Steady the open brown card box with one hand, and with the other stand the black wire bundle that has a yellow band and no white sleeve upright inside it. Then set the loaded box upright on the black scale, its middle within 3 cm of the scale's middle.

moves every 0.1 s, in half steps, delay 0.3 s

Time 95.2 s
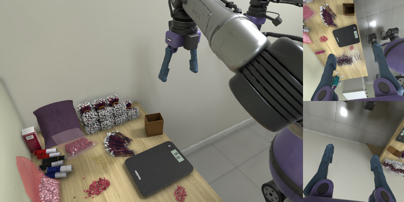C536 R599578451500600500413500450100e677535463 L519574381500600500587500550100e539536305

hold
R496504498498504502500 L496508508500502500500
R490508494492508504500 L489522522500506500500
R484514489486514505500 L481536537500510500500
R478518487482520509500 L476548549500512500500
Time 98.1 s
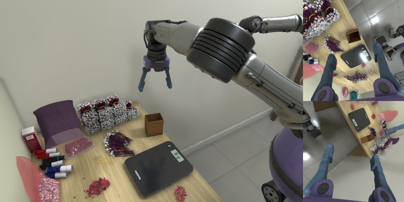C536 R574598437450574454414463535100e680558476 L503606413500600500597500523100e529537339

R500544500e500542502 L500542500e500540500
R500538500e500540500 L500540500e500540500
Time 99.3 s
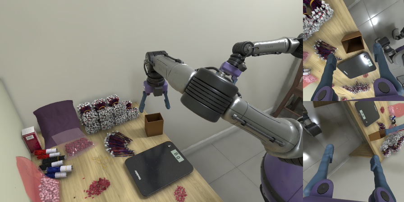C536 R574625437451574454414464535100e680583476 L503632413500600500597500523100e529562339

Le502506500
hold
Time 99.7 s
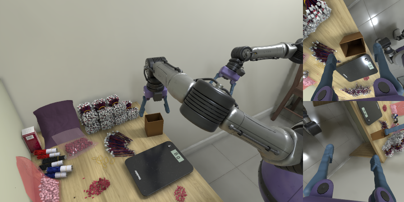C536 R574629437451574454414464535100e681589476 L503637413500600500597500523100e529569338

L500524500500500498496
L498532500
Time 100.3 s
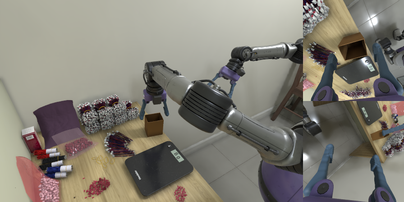C536 R574629437451574454414464535100e681589476 L503642413501600500597500523093e528570339

L498520500
L500510502
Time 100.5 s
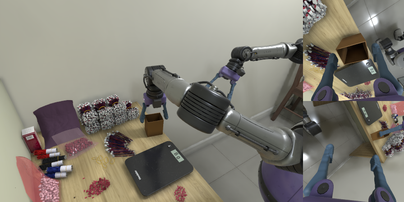C536 R574629437451574454414464535100e681589476 L503646413500600500597500523093e528571340

hold
hold
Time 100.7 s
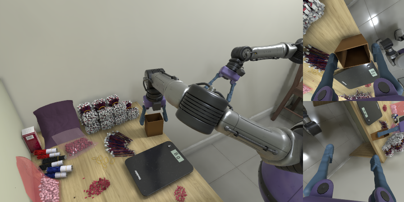C536 R574629437451574454414464535100e681589476 L502649413500600500597500523093e527573340

L500500500502500500487
hold
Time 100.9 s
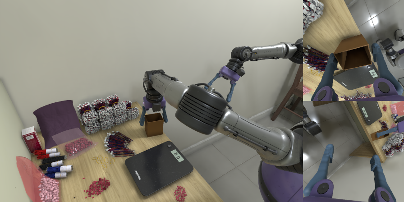C536 R574629437451574454414464535100e681589476 L503650413500600500597500523093e527573340

hold
hold
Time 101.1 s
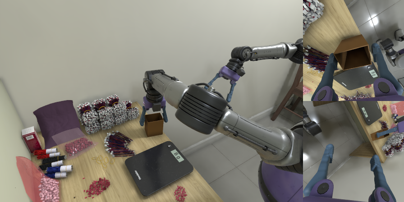C536 R574629437451574454414464535100e680589476 L503650413500600500597500523093e527573340

L500500500500500500492
hold
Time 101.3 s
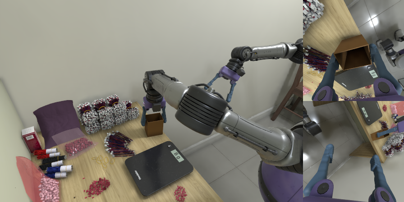C536 R574629437451574454414464535100e681589476 L503650413500600501597500523080e527573340

hold
hold
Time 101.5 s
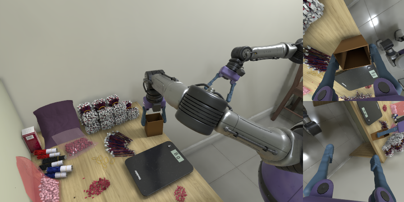C536 R574629437451574454414464535100e680589476 L503650413500600501597500523077e527573340

hold
hold
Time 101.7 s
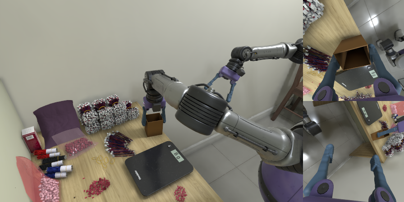C536 R574629437451574454414464535100e680589476 L503650413500600501597500523074e527573340

R494504496494506502500 L500492500
R488510494490512506500 L500482500
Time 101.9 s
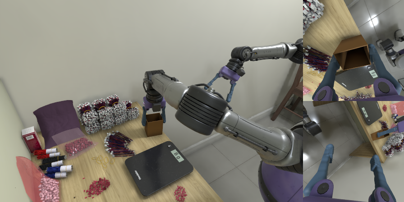C536 R574629437451574454414464535100e680589476 L503650413500600501597500523074e527573340

R482516491486516507500 L504474502
R476518487482520509500 L512472502
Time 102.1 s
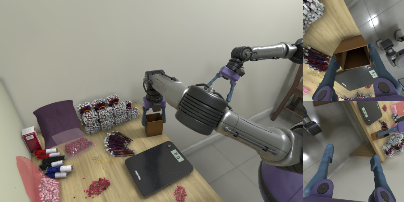C536 R574629436450574454414464535100e680589476 L503650413500600500597500523074e527573340

R474520487478522509500 L522476507498502500500
R472520487478524511500 L530484511498504500500
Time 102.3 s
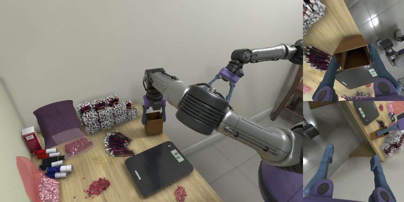C536 R572631436446570454417463542100e681591477 L503648413500600501597500523074e527573339

R470522487478526511500 L534494511500506500500
R473522483478526511500 L536500511
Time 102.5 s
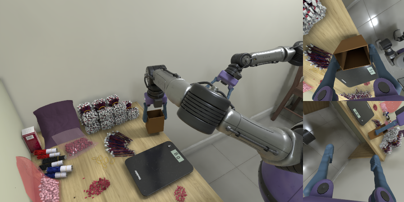C536 R570633434440565453422464551100e681593477 L504645414500600501597500523074e528571339

R473522485478524511500 L538502511500504500500
R472522487478524511500 L538502511
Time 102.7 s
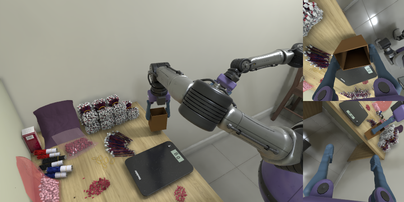C536 R567635433433558454428466561100e681595478 L508643415500600500598500521074e528570340

R473522485478524511500 L538502509500502498500
R473520485478524511500 L538500507500502498500
